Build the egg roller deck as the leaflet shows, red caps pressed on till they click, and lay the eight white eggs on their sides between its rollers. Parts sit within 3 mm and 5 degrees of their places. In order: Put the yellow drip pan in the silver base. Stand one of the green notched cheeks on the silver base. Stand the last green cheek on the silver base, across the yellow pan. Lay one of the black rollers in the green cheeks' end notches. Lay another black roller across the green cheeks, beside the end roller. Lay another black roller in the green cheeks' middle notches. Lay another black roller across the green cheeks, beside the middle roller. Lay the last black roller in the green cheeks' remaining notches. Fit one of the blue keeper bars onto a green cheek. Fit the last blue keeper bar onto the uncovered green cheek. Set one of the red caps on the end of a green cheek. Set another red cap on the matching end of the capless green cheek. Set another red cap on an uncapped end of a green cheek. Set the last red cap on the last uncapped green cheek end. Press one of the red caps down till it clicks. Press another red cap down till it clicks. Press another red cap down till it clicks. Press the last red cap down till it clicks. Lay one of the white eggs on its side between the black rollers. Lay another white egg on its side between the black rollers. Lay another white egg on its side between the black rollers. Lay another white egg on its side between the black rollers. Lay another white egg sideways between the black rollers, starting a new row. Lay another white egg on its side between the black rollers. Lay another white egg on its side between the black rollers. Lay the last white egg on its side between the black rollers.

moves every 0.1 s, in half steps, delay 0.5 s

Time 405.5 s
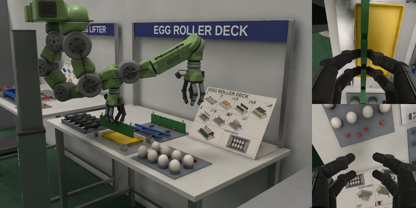C513 R541581608500600500458500591030t518477646i518523647m482523647r482477647e470545597 L445619651501600501576499565003t518509645i518490646m482490646r482509646e377584679

hold
L496500501498502499500
L496504501494502498500
L498510501494502498500
L498516501e493508502
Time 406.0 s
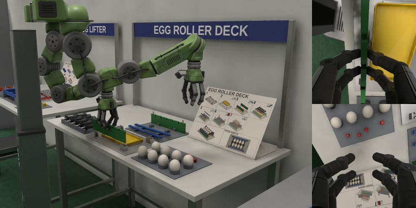C513 R541581608500600500458500591030t518477646i518523647m482523647r482477647e470545597 L440622646500600500576500565003t518509645i518490646m482490646r482509646e375586680

L496516501e493502504
L493512504e490500506
L493508504e491500504
L496510501e498500501
L498518499503500503500e502500499
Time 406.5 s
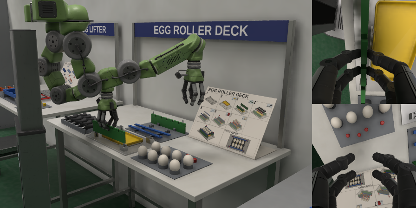C513 R541581608500600500458500591030t518477646i518523647m482523647r482477647e470545597 L439624646501600497577501564003t518509645i518490646m482490646r482509646e374588680

L501522498e507502498
L501520498503500503500
L499516498
L498510499
hold
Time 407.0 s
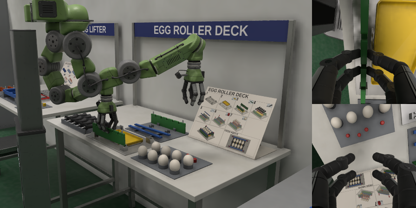C513 R541581608500600500458500591030t518477646i518523647m482523647r482477647e470545597 L439628646500600498577501564003t518509645i518490646m482490646r482509646e373588681

L498500499
hold
hold
L498502501t500488494i500519491m500520490r500480490
Lt500501500i500501500m500501500r500499500
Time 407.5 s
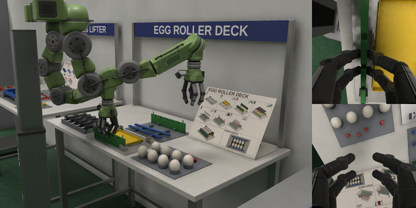C513 R541581608500600500458500591030t518477646i518523647m482523647r482477647e470545597 L439631646499600499577501564003t518509645i518490646m482490646r482509646e374589680

Li500499500m500499500r500501500
Lt500501500i500499500m500499500r500501500
Lt500501500i500499500m500499500r500501500
Lt500502500i500498500m500498500r500502500
Lt500510500i500491500m500490500r500510500
Lt500513501i500487500m500486500r500513500
Li500490500m500489500
Lt500505500m500495500r500506500
hold
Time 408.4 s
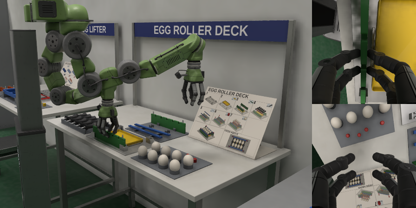C513 R541581608500600500458500591030t518477646i518523647m482523647r482477647e470545597 L439632646499600499577501564009t518512646i518487646m482487647r482512647e374589680

hold
L498488499
L498466499
L501450504
L509446511
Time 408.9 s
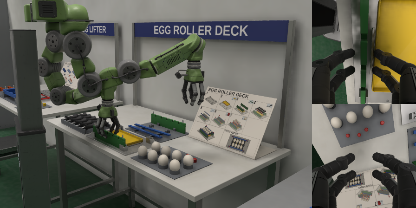C513 R541581608500600500458500591030t518477646i518523647m482523647r482477647e470545597 L439632646499600499577501564034t518525646i518475646m482475647r482525647e374589680

L528456527
L554472546
L574486562
L582494571
L583498573
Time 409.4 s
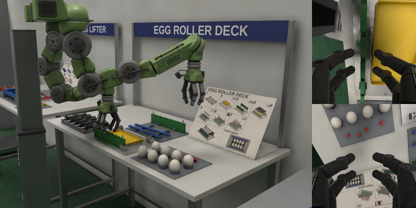C513 R541581608500600500458500591030t518477646i518523647m482523647r482477647e470545597 L440623647499600499577501564034t518525646i518475646m482475647r482525647e375584680

L583500573
L583500573
L583500573503500497500
L583500573
L583502573
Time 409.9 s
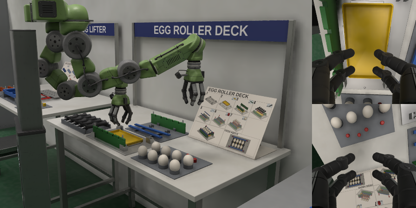C513 R541581608500600500458500591030t518477646i518523647m482523647r482477647e470545597 L459619663498600499577502564034t518525646i518475646m482475647r482525647e388580677

L583502573
L583500573
L585500574
L583500573
L583500573
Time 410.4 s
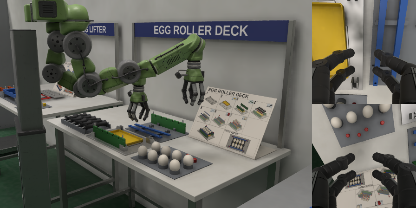C513 R541581608500600500458500591030t518477646i518523647m482523647r482477647e470545597 L481620681498600500577502564034t518525646i518475646m482475647r482525647e408577680

Re504502501 L583500573e580442539
L577504565
L564510553
L544526537
L520542516
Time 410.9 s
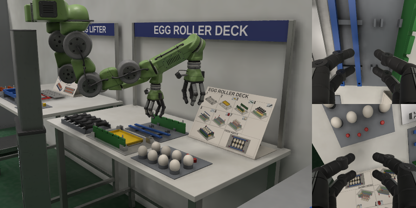C513 R541581608500600500458500591030t518477646i518523647m482523647r482477647e469545597 L504621701498600500577502564034t518525646i518475646m482475647r482525647e430570688

L503548503501498496500
L497540497
L497524497
L496512499
hold
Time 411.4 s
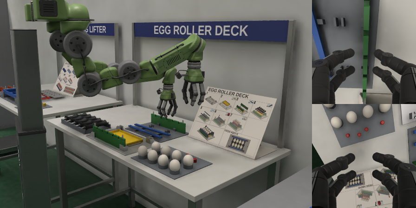C513 R541581608500600500458500591030t518477646i518523647m482523647r482477647e469545597 L518626713498600500577502564034t518525646i518475646m482475647r482525647e444559695

hold
hold
Lt500496501i500504501m500506500r500495500
hold
Lt500495500i500505500m500506500r500495500
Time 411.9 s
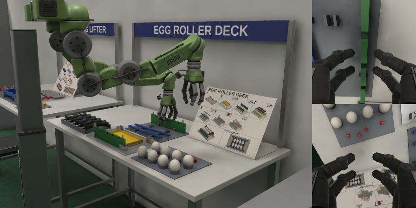C513 R541581608500600500458500591030t518477646i518523647m482523647r482477647e470545597 L518633713499600500576501564034t518525646i518475646m482475647r482525647e444561695

Lt500494500i500506500m500506500r500495500
Lt500494500i500506500m500506500r500495500
Lt500495500i500506500m500506500r500495500
Lt500494500i500506500m500506500r500495500
Lt500494500i500506500m500506500r500495500
Lt500494500i500506500m500506500r500495500
